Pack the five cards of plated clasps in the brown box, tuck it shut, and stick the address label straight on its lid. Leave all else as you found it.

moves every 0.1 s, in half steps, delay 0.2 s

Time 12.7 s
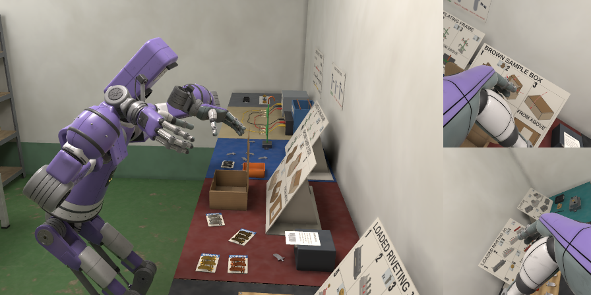C520 R475583512593537505505502400096t515488623i521606624m504606625r487607622e386615500 L503612612544556430417497445096t515512623i521394624m504394625r487393622e484607698

hold
R500494500 L500494500e504514491
R498480500e498482500 L498480500e509532478
R498464500500500498500e498466500 L498464500500500498500e509536465
R498452500e494452501 L500452500e505516466
R498448500e490444502 L500448500e501492475
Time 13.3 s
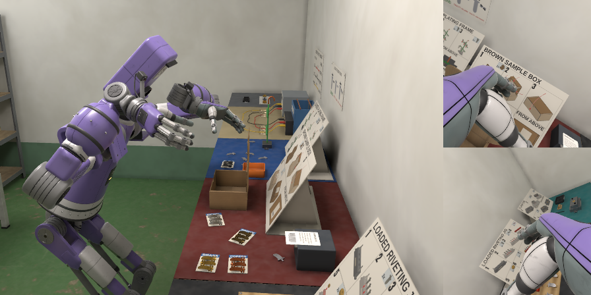C520 R475578512593537505505502400096t515488623i521606624m504606625r487607622e386611500 L503607612544556430416497445096t515512623i521394624m504394625r487393622e485612694

R496454501e490448502 L500454500e497478486
R498460500e492456502 L498460498e495472495
R500460500e490452502 L500460498e493470495
R500460500e490452502 L500460500e491474496
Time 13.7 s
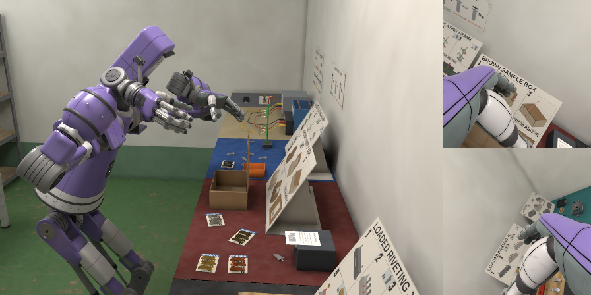C520 R474568513593536505505502400096t515488623i521606624m504606625r487607622e384600500 L502597612544555430416497445096t515512623i521394624m504394625r487393622e485609690

R502466500e490456502 L500466502e489480496
R504472499e492462502 L502472500e486482501
R506490499500500502500e498478500 L504492499500500502500e488492503
Le494502501
